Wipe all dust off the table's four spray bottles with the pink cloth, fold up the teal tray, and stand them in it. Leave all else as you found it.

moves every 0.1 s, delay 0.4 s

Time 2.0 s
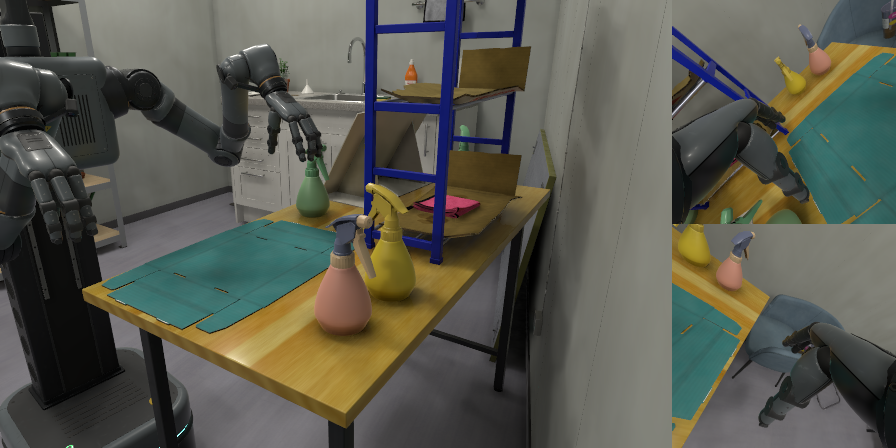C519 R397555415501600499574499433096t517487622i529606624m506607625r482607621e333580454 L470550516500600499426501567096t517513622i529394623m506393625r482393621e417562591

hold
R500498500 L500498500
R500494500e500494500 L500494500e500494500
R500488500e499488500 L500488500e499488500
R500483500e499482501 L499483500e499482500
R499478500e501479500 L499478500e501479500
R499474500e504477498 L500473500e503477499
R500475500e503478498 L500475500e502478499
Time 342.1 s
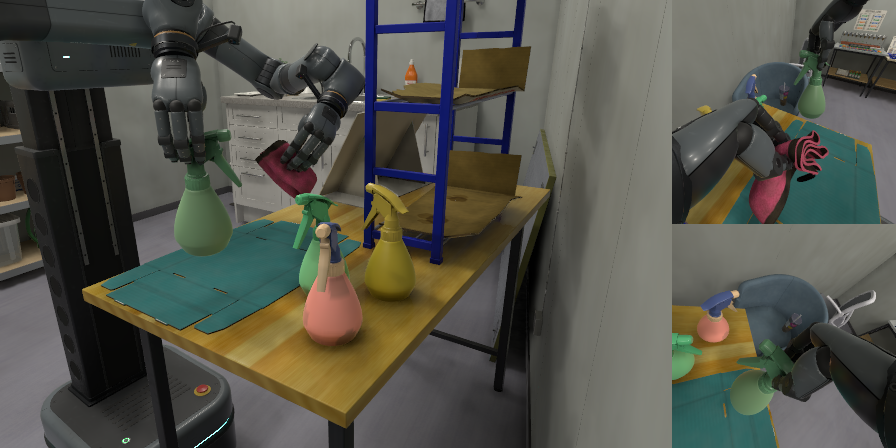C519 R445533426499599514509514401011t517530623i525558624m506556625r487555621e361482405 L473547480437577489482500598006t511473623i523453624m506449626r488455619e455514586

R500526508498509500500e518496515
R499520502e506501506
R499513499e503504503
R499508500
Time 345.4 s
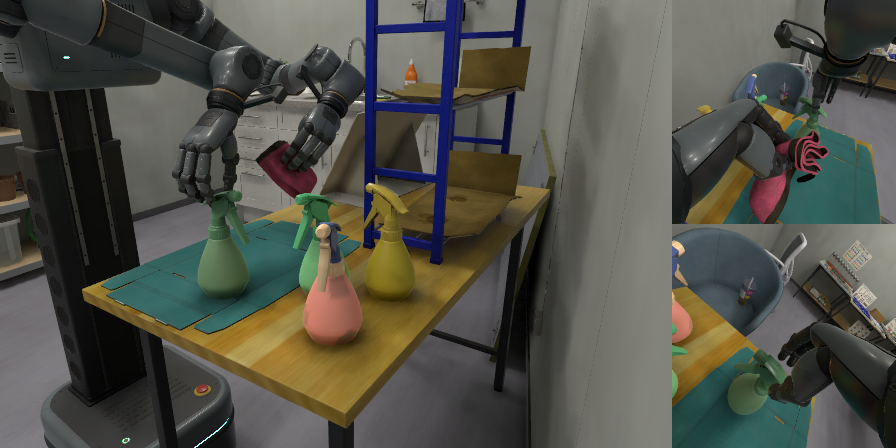C519 R447548443500600500454500411040t517519624i526575625m506575625r485575621e387469420 L473547480437577488482500598006t511473623i523453624m506449626r488455619e455514586

hold
R498495494506496501500t500495500i500505500m500505500r500505500
R496489487514492502500t500489500i501511500m500510500r499511500
R493484479522488503500t500484500i501515500m500515500r499515500
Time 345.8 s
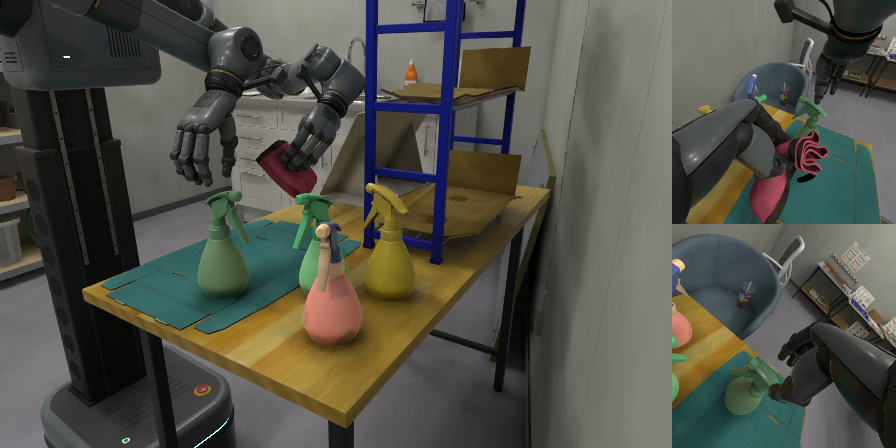C519 R447544444500600500454500411040t517519624i526575625m506575625r485575621e387466421 L473547480437577488482500598006t511473623i524453624m506449626r488455619e454514586

R492481473528485503500t500482500i502517500m500517500r499516500 L499500499
R492480471531483503500t500483500i502517500m500517500r499514500
R492479471532482504500t500483498m500517499r498517500
R493480472532482504500t500483494i502516494m500517495r498518496
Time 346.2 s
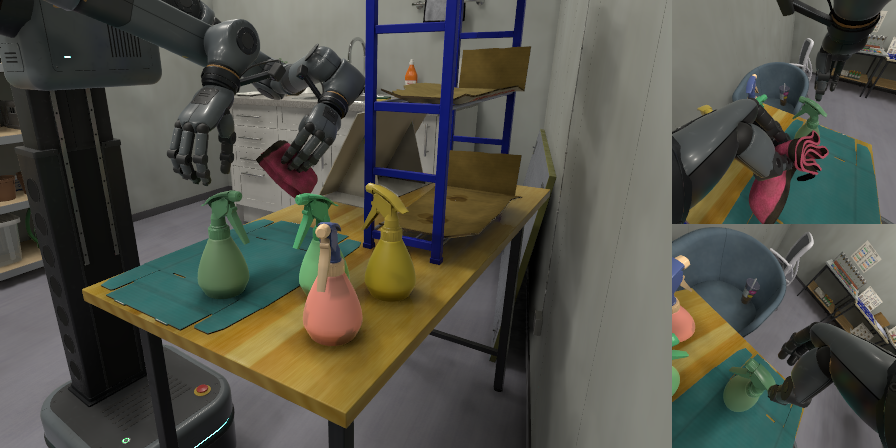C519 R446542441498600510459508409049t517515624i527579625m506580625r484580621e383464417 L473547480437577488482500598006t511473623i523453624m506449626r488455619e454514586

R494481474531483503500t500486494i501512494m500513495r499515495
R493484476529484500500i501510495
R491486478528485497500t500496498
R489490481526488492500
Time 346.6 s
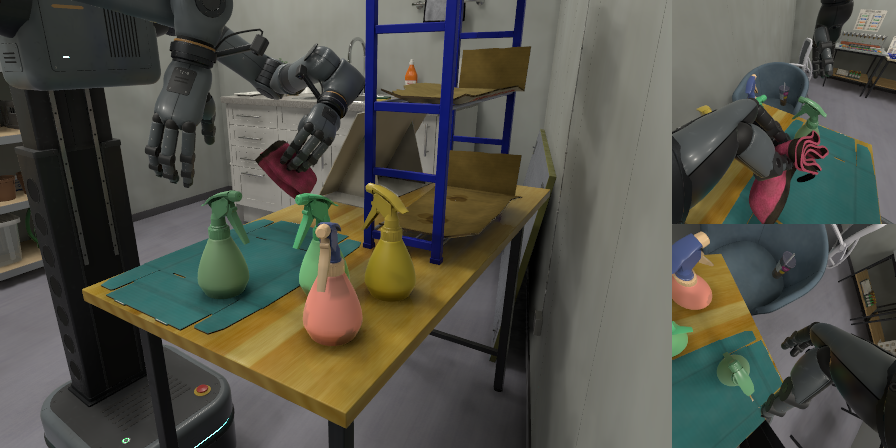C519 R442532430483582554482551416096t517490623i529602625m506604625r482603621e365463406 L473547480437577488482500598006t511473623i523453624m506449626r488455619e454514586

R488493484525491487500m500501500
R487497487524494481500e474512492
R486500489523497476500e465511491
R485505492522500472500
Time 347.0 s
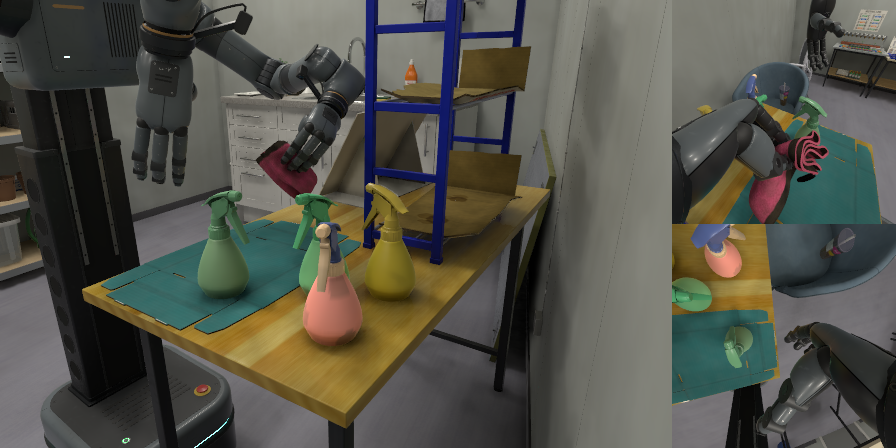C519 R439525421469557576498579439096t517479618i530613619m506614620r481615617e363466405 L473547480437577488482500598006t511473623i523453624m506449626r488455619e454514586

R485510495520503470500
R487515497516505471500
R490520501510507473500
R494525505504508477500
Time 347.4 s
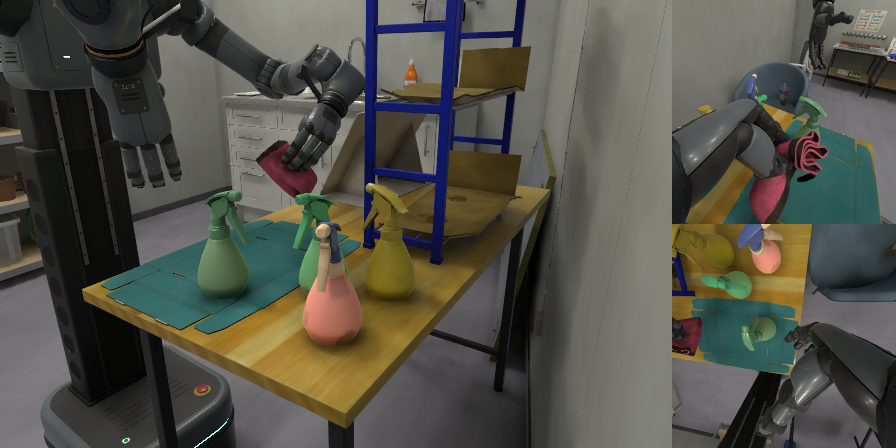C519 R433523416474532591531592476096t517479618i530614619m506615620r481615616e347473401 L473547480437577488482500598006t511473623i523453624m506449626r488455619e455515586

R498531509498509481500
R501539512493512483500
R502544515490515483500
R501546516489515482500e476514508
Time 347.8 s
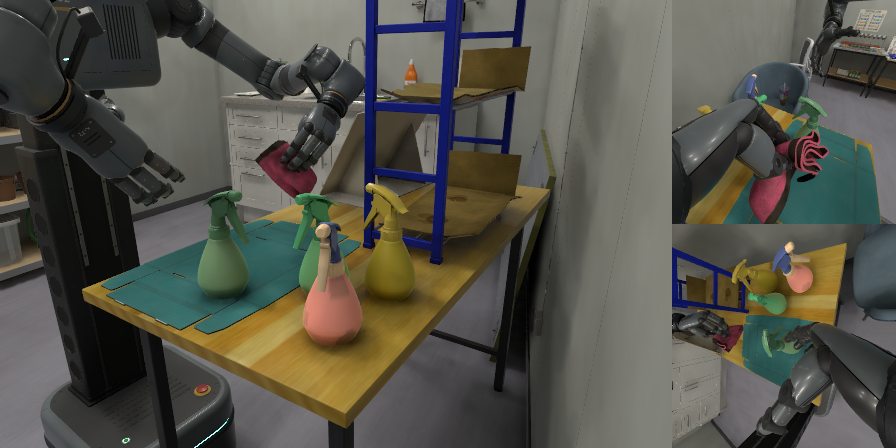C519 R429528415489521597563577491096t517479618i530614619m506615620r481615616e335480400 L473547480437577489482500598006t511473623i523453624m506449626r488455619e455515586

R501547517489515482500
R502548517489516482500
R503549518488516482500
R503548518488515482500
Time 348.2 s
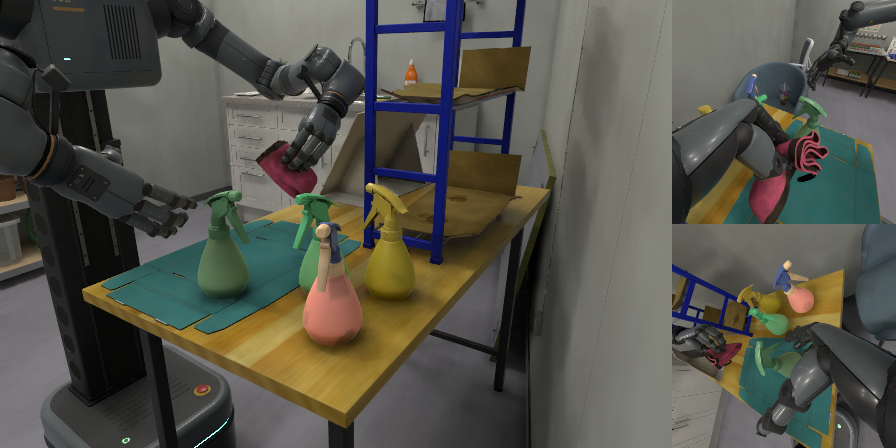C519 R430546420516529594580552470096t517479618i530614619m506615620r481615616e320488403 L473547480437577488482500598006t511473623i523453624m506449626r488455619e455514586

R503547519489515482500
R502539515491513486500
R501529511494510490500
R501515506497506494500
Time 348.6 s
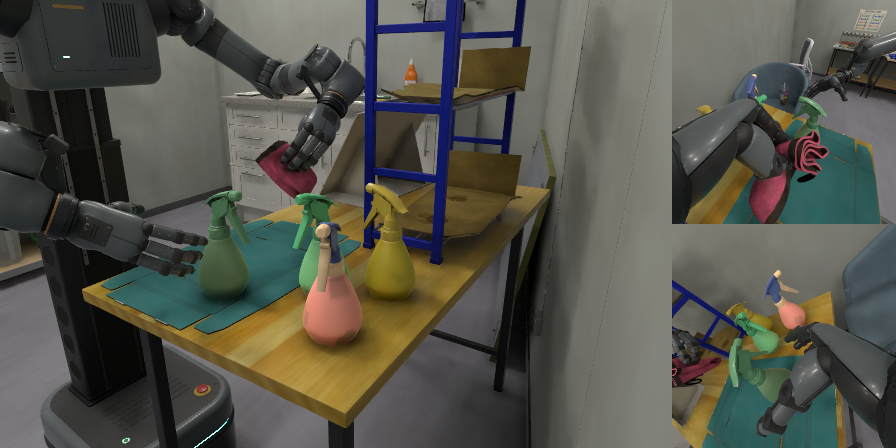C519 R432564425541536584582526449096t517479618i530614619m506615620r481615616e314498408 L473547480437577488482500598006t511473623i523453624m506449626r488455619e454514586

R500506503499502498500
R501501500
hold
R501500502
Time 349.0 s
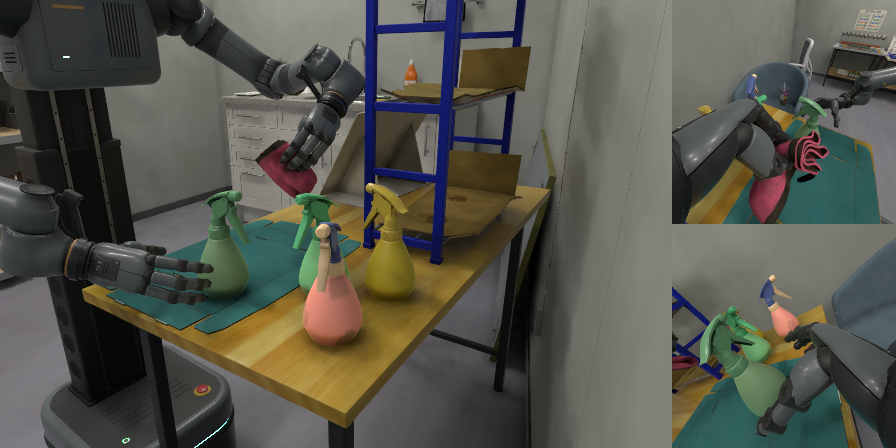C519 R434582430564534569573501432096t517479618i530614619m506615620r481615616e308526431 L473547480437577488482500598006t511473623i523453624m506449626r488455619e454514586

R504503506
R508507510
R513510515
R516511518
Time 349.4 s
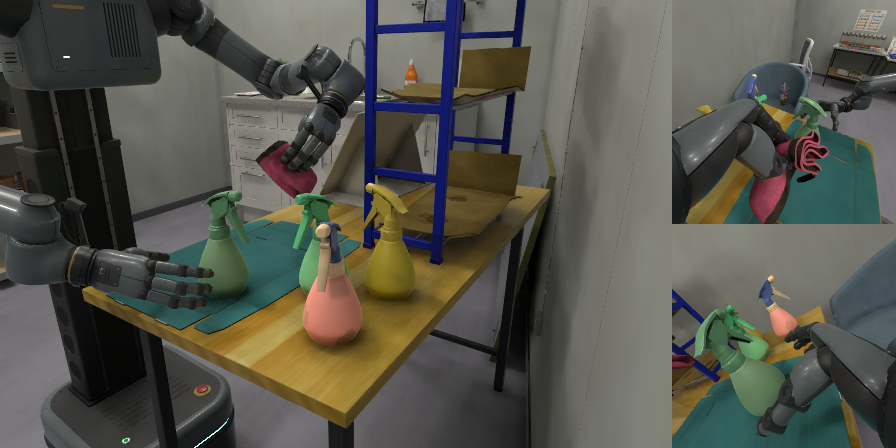C519 R434582430564534568573500431096t517479618i530614619m506615620r481615616e308526431 L473547480437577488482500598006t511473623i523453624m506449626r488455619e454514586

R517511518e516507502
R517509519
R516507517
R515505516
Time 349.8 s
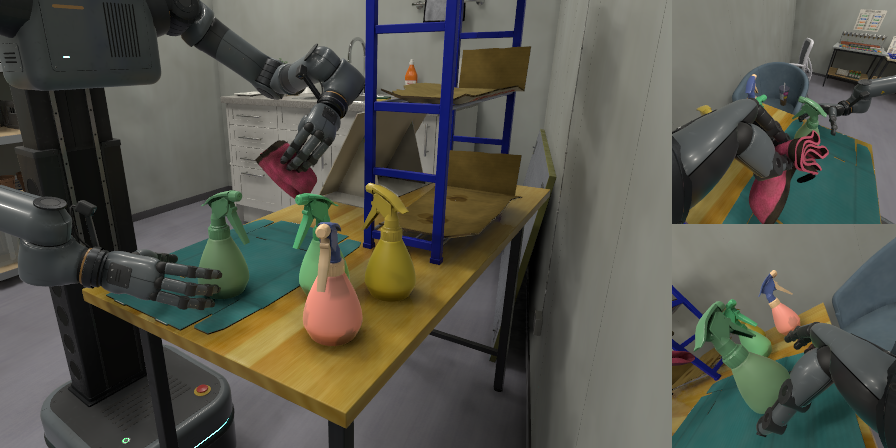C519 R437585434564534569573500432096t517479618i530614619m506615620r481615616e311528433 L473547480437577488482500598006t511473623i523453624m506449626r488455619e454514586

R512503513
R509502510
R505501505
hold
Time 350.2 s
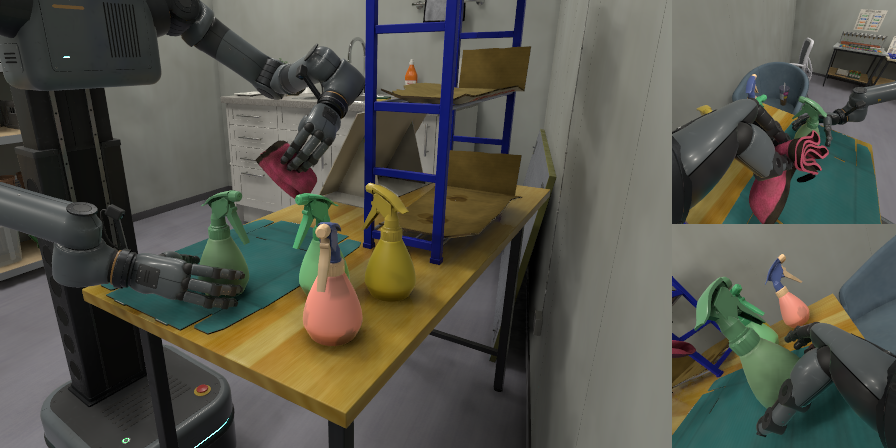C519 R445589443564534569573500432096t517479618i530614619m506615620r481615616e319532435 L473547480437577488482500598006t511473623i523453624m506449626r488455619e454514586

hold
hold
hold
Rt500507504i499494504m500494504r501495503
